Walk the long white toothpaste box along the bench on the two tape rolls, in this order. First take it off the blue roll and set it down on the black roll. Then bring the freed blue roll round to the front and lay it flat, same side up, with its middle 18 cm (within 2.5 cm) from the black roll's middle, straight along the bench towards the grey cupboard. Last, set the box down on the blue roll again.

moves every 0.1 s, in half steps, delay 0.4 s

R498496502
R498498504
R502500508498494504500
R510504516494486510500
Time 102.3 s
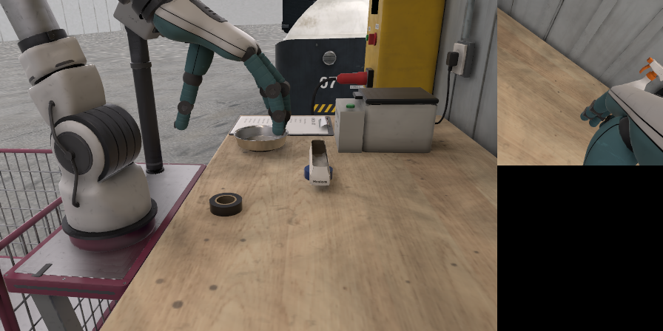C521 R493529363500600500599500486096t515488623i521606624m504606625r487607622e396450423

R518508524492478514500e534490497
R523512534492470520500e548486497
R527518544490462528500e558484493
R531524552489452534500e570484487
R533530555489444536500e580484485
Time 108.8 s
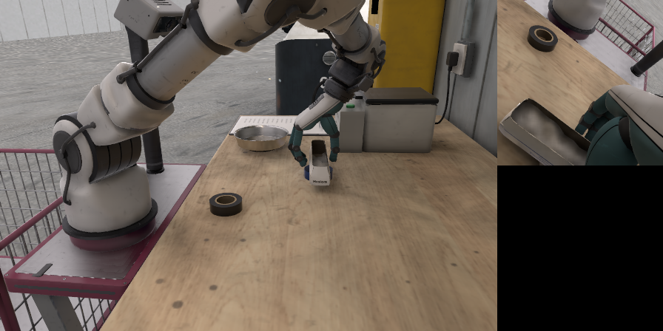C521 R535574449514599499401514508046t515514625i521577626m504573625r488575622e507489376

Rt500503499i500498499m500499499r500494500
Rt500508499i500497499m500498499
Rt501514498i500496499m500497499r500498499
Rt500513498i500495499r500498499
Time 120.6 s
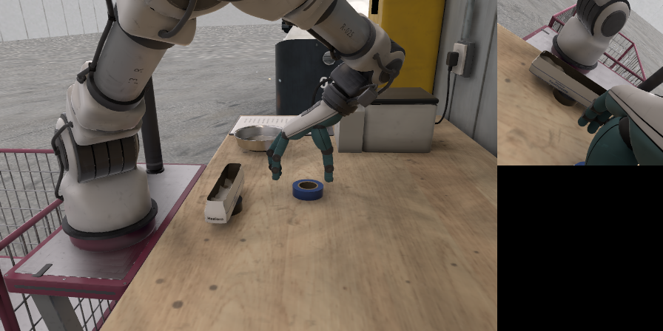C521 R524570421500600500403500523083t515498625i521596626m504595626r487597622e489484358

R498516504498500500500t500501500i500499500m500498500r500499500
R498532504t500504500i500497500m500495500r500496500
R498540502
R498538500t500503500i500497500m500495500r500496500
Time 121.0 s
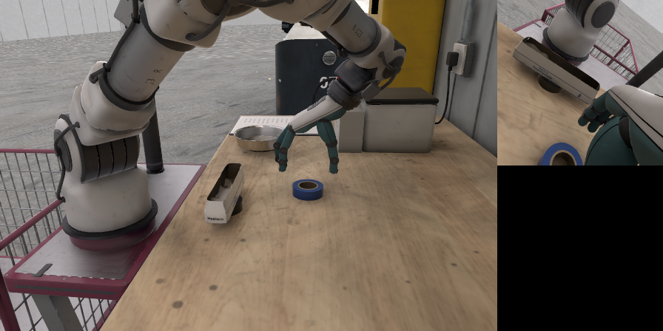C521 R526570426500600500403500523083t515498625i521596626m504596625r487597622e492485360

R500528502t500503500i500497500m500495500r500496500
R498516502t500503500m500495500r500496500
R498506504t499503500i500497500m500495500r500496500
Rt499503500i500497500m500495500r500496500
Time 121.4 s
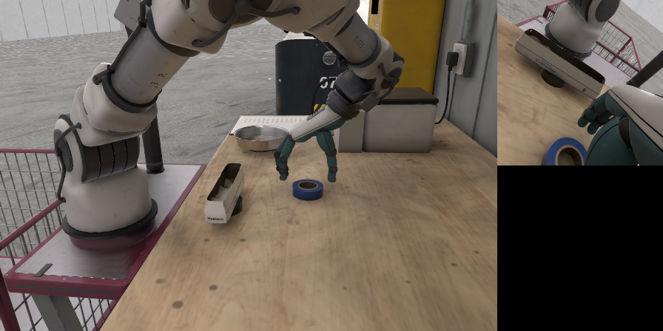C521 R526577427500600500403500523076t515501625i521593626m504591625r487593622e496489360

R498498502t500503500i500497500m500495500r500496500
Rt500503500i500497500m500495500r500495500
Rt500503500i500497500m500495500r500495500
Rt500503500i500497500m500495500r500495500
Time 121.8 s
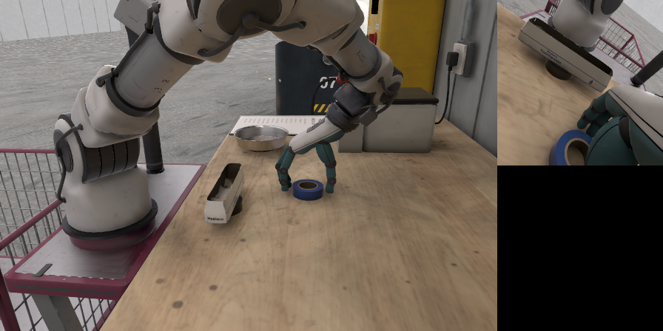C521 R526580427500600500403500523069t515504625i521590626m504586625r488589622e497490360

Rt500498500i500497500m500499500r500495500
Ri500497500r500495500
Ri500496500r500495500
R498496502i500496500r500495500
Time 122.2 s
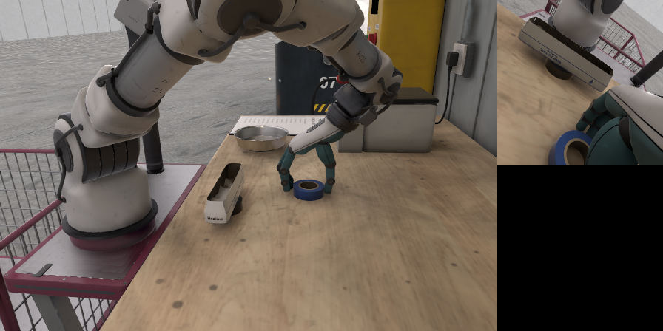C521 R526581427500600500403500523061t515507625i521586626m504580626r488583622e497490360

R498486502t500499500i500496500r500494500
R498472502i500495500r500494500
R500458502i500495500r500494500
R500452502i500494500r500494500
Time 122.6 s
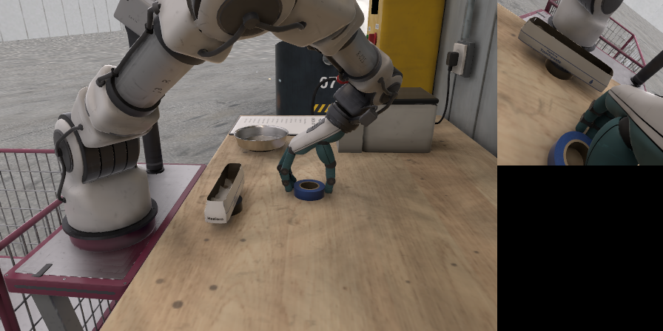C521 R526581427500600500403500523061t515505625i521582626m504579626r488577622e497490360

R498466502i500494500r500494500
Ri500493500r500494500
Ri500493500r500494500
Ri500493500r500494500
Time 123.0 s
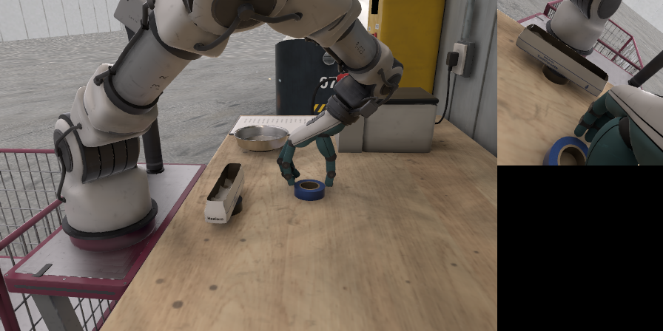C521 R526576427500600500403500523058t515505625i521576626m504579626r488570622e495488360

Ri500493500r500494500
Ri500493500r500494500
Ri500493500r500494500
Ri500493500r500494499
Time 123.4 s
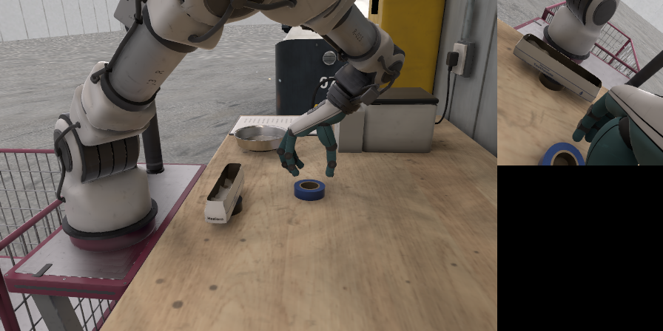C521 R526572427500600500403500523054t515505625i521568626m504579626r488562622e493486361

Ri500493500
Ri500494500m500499500r500501500
Rt500507500i500496498m500497499r500509500
Rt500505500i500496499m500495500r500499500
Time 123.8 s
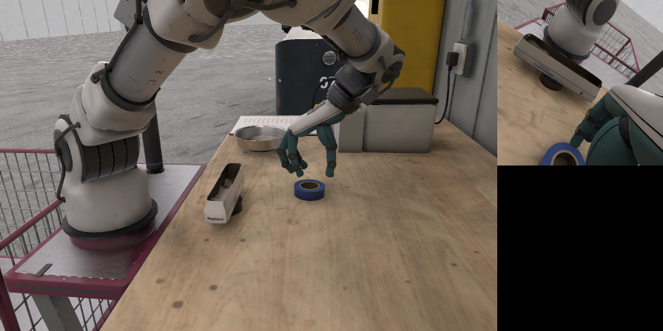C521 R526572427500600500403500523050t515504625i521560626m504579626r488555622e493486361

Rt500506500m500495500
Rt500510499m500495500r500495500
Rt500510500m500495500
Rt500510500m500495500
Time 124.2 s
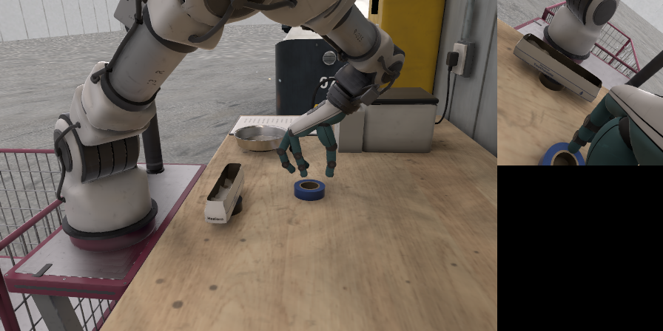C521 R526572427500600500403500523041t515508625i521551625m504577625r488556621e493486361

Rt500508500m500495500
Rt500508500m500495500
Rt500508500m500495500
Rt500507500m500495500
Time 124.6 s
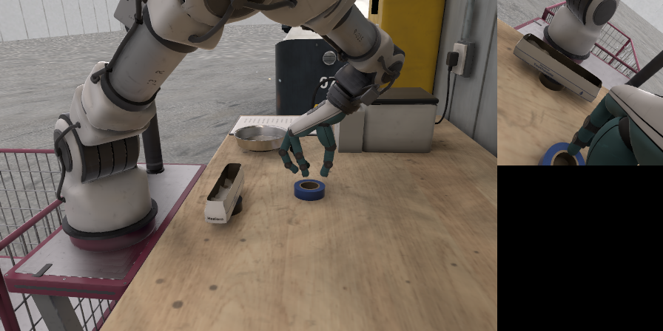C521 R526572427500600500403500523029t515517624i521550625m504572625r487551622e493486361

Rt500507500m500495500
Rt500507500m500495500
Rt500507500m500495500
Rt500506500m500495500
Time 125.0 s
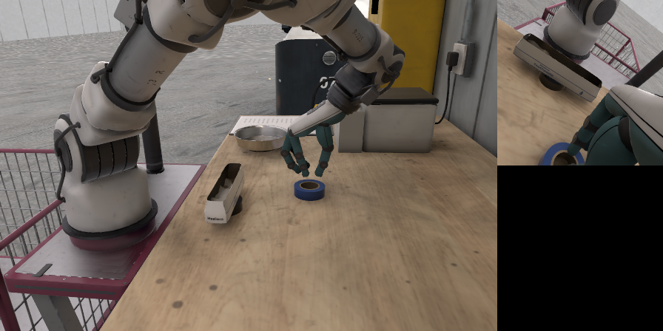C521 R526572427500600500403500523015t515528625i521550625m504565625r487551622e493486361

R500496502t500495500i500510500m500504500r500508499
R502492502t500482500i500522501m500518500r500520500
R504490502t500470500i500536500m500525500r500533501
R502492502t500467499i500534500m500527500r500537501
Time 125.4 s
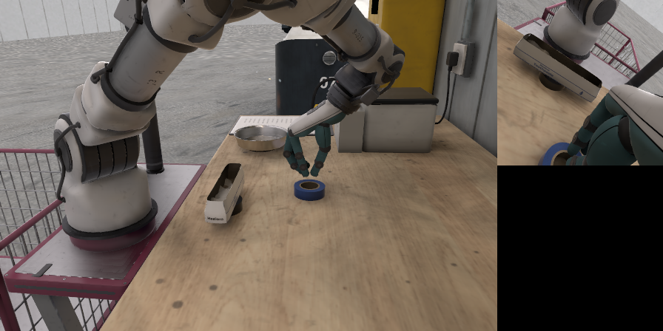C521 R526572427500600500403500523005t515535625i521550625m504559625r487551622e493486361

Ri500525499m500521500r500525500
Rm500514499r500513499
hold
Rm500503500
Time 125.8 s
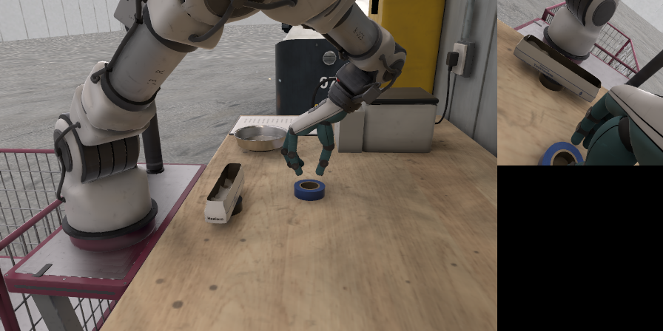C521 R527571427500600500403500523048t515515625i521578627m504578626r487578623e493486361

hold
hold
hold
hold
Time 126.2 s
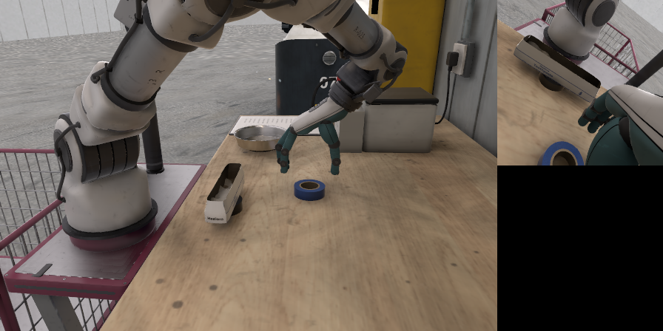C521 R527571427500600500403500523084t515497624i521596626m504596625r487597622e493486361

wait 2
R498514502t500507501i500496500m500495500r500496500
R498532502
R498540502t500506500i500496500m500495500r500496500
R498538502t500504500i500496500m500495500r500495500
R500528502500500498500t500503500i500496500m500495500
R498518502t500504500i500496500m500495500r500495500
R498506502t500504500i500496500m500495500r500495500
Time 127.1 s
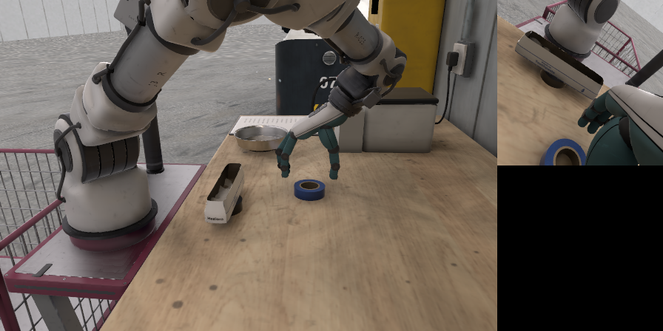C521 R527574427500600500403500523076t515502625i521593626m504593625r487594622e495487361

Rt500504500i500496500m500495500r500495500
Rt500504500i500496500m500495500r500495500
Rt500504500i500496500m500495500r500495500
Rt500499500i500496500m500499500r500495500
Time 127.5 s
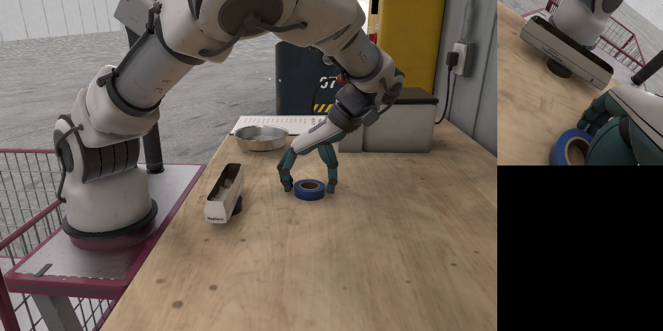C521 R527581427500600500403500523066t515507625i521588626m504587626r487589622e497490360

Ri500495500r500495500
Ri500499500r500495500
Rt500509499i500498499m500497499r500498500
Rt501517498i500494499m500495499r500499500
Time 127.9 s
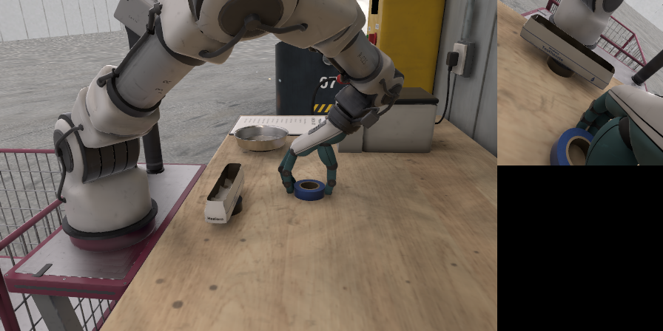C521 R527581427500600500403500523057t516510625i521583626m504582626r487581622e497491360

R498496502t501522498i500490499m500493499
R498486502
R498474502t500521497i499487499m501490498r500498500
R498458502t500520497
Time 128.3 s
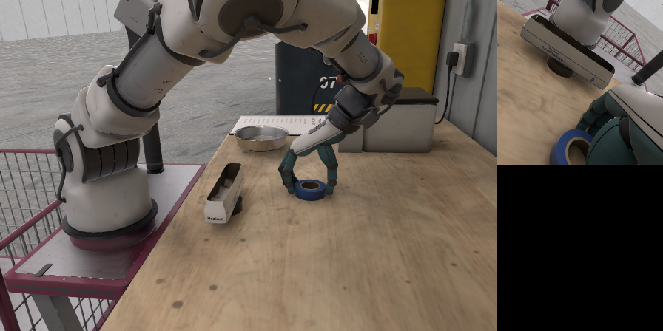C521 R527581426500600500403500523057t515509624i521581625m504581625r487577622e497491360

R498452504
R500466502
hold
hold
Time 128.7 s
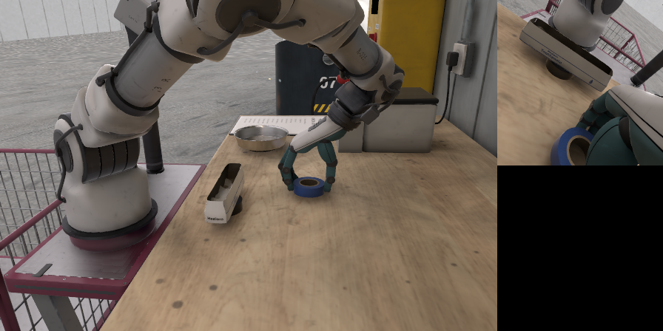C521 R527578426500600500403500523054t516513624i521581625m504582626r487576622e495488360

hold
R484494484
R469492462
R459492439
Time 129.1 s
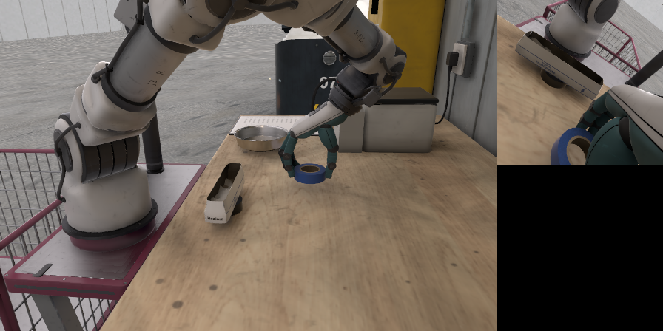C521 R527572427501600500403501523054t516512624i521581625m504581625r487575622e494486361

R455492425
R453494411
R452496405e421496449
R452496401e417498451
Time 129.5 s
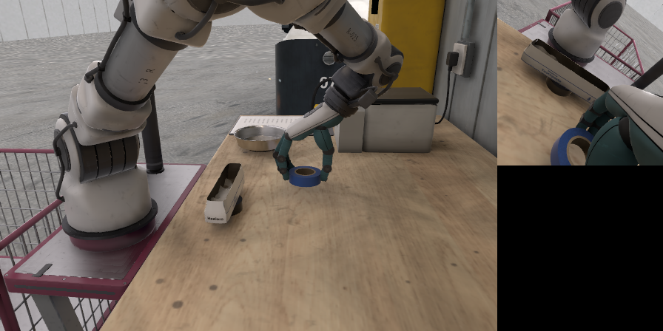C521 R522572419501600500403501523054t516512624i521581625m504581625r487575622e486484356

R448496401
R442496405
R437498411
R425498421
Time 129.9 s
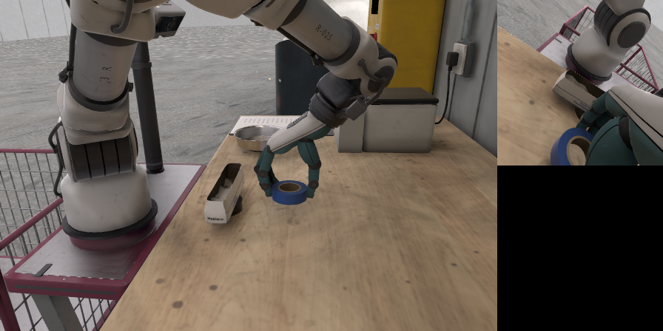C521 R513571401501600500403501523054t516512624i521581625m504581625r487575622e474482348

R417498433
R411508449
R413522465500500502500
R436534483
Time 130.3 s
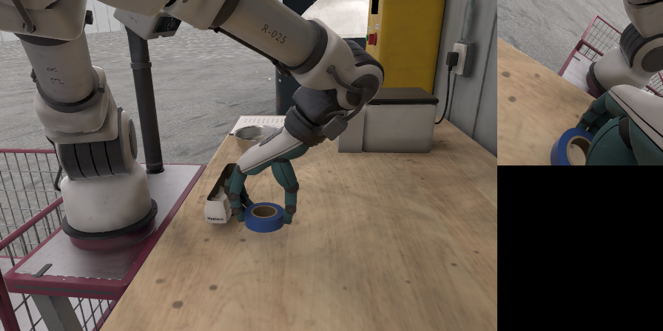C521 R501571380501600500403501523054t516512624i521581625m504581625r487575622e454480340

R458538493
R478532500
R490522502
R498510502
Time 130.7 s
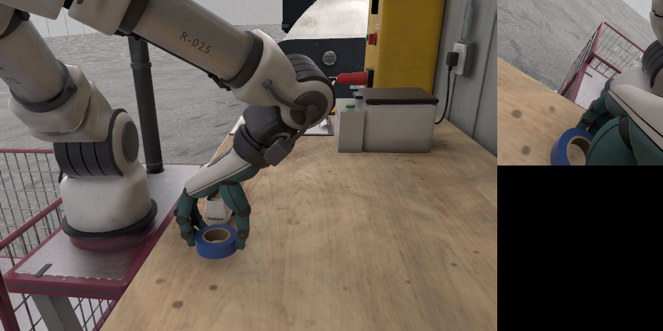C521 R482576370500600500403500523054t516512624i521581625m504581625r487575622e432480337

hold
hold
R500498502t501515498i500491499m500493499
R500496502t500505500i500497500m500497500
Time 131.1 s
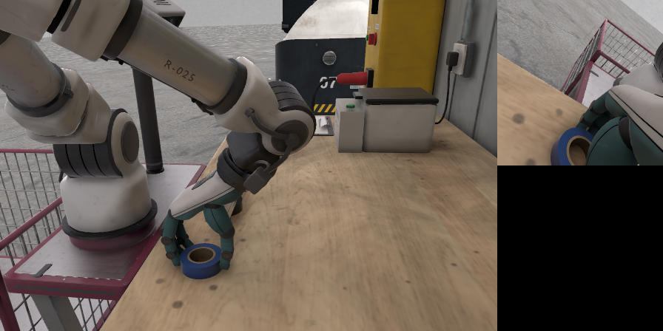C521 R479582369500600500403500523054t516512624i521581625m504581625r487575622e432482335

Rt500499500i500501500m500501500r500501500
R500492502t500497500i500503500m500503500r500504500
R498478502t500496500i500505500m500505500r500506500
R498462502t500494500i500506500m500506500r500513500
R500444508500500498500t500496500i500504500m500504500r500510500
R500430518500498496500t500499500
R503422542498494494500
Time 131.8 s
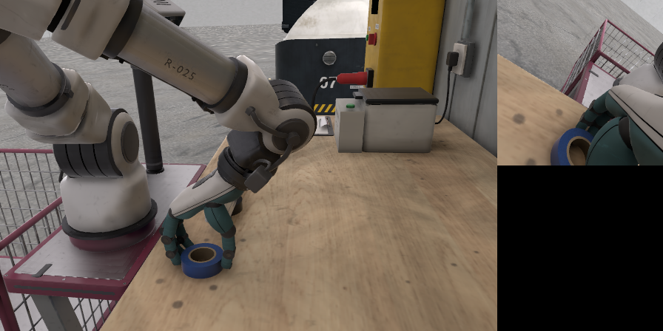C521 R479581369500600500403500523059t515509624i521583625m504584625r487577622e432482335

R507426566498492492500
R511444586498492492500
R512466598500494492500
R512484606500494492500e541470537
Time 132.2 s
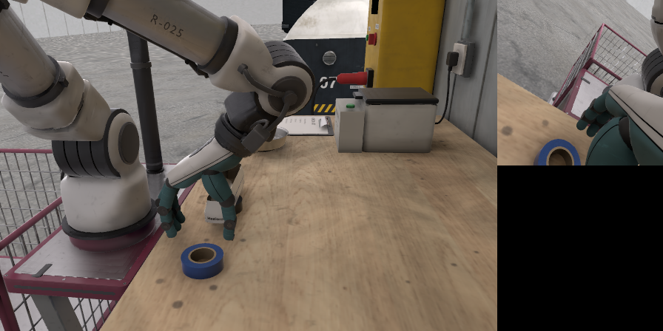C521 R480566373502600500402502521068t515506624i521588625m504588625r487588622e426473343

R512494608500492492500e551470543
R512500602500492494500e555474541
R509504588500494494500e551480537
R507508568500496494500e543484531
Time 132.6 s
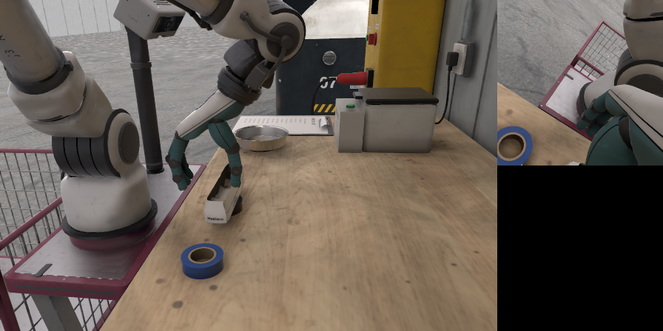C521 R482558390508600499402508516067t515506624i521588625m504588625r487588622e428468350

R505512552e534488525
R502508528502498498500
hold
hold
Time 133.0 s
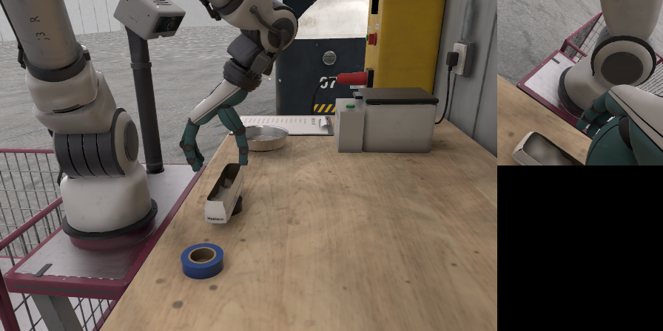C521 R485559410513599498401513511067t515506624i521588625m504588625r487588622e439461359

hold
R498516504500502500500t500505500i500495500m500495500r500495500
R498536504
R498546504t500505500i500495500m500495500r500495500
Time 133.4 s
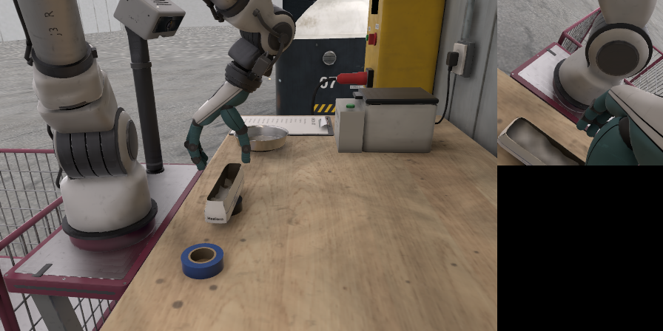C521 R486561415514599498401514510067t515506624i521588625m504588625r487588622e444460363

R498544502t500504500i500495500m500495500r500495500e532502505
R498534502t500504500i500495500m500495500r500495500
R498524502t499504500i500495500m500495500r500495500
R498516502t499504500i500495500m500495500r500495500
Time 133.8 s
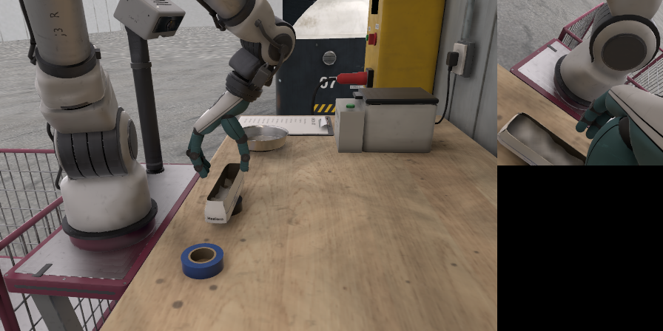C521 R486566415514599498402514511059t515510624i521584625m504584626r487584622e446460363

R498508502t500504500i500495500m500494500r500495500
R500502502t500504500i500495500m500494500r500494500
Rt500504500i500495500m500494500r500494500
Rt500504500i500495500m500494500r500494500
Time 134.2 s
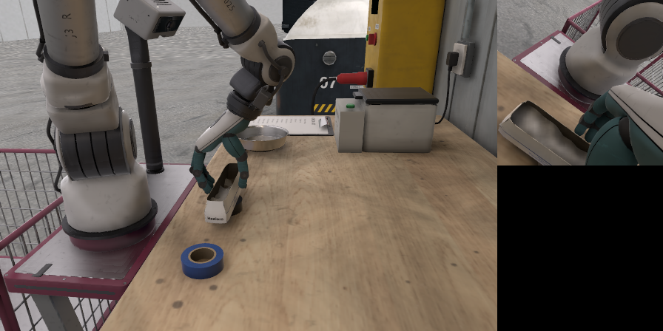C521 R486573415514599498402514511049t515514624i521578626m504578626r487578622e452461364

Rt500500499i500494500m500494500r500494500
Rt500504499i500498499m500499499
Rt501510499i500497499
Rt501514498m500500499r500498499
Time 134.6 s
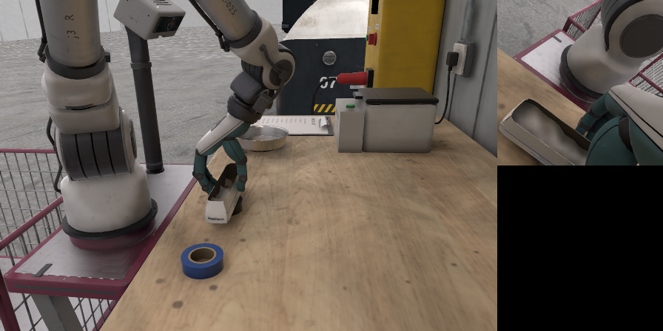C521 R486574415514599499402514511039t515518625i521572626m504571626r487571622e454461364

Rt500512498i500496499
Ri500494499m500497499r500497499
R498496502
R498486502
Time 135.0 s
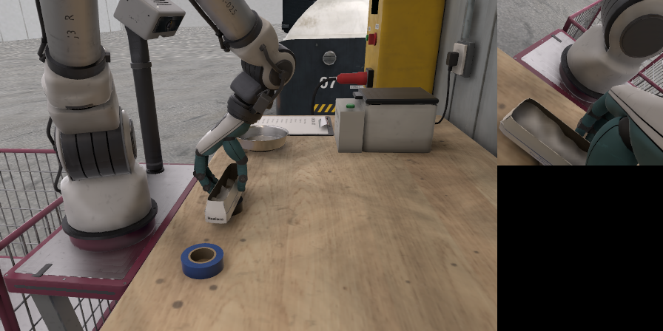C521 R486574415514599499402514511037t516519624i521570625m504570625r487567622e454461364

R498472504
R498458502
R498452502
R498466502e474492504
R498486502
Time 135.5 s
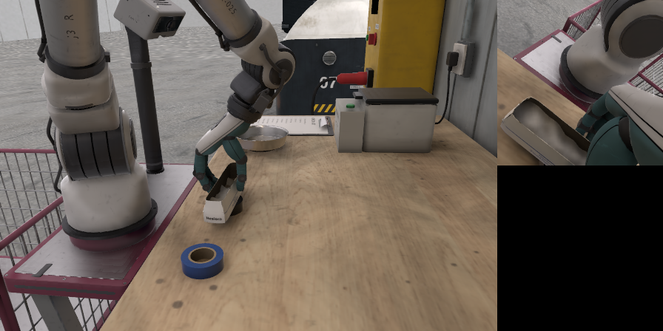C521 R486574415514599499402514511036t516520624i521571625m504570625r487567622e453461364

hold
Rt498510499
R498496500
R494494484
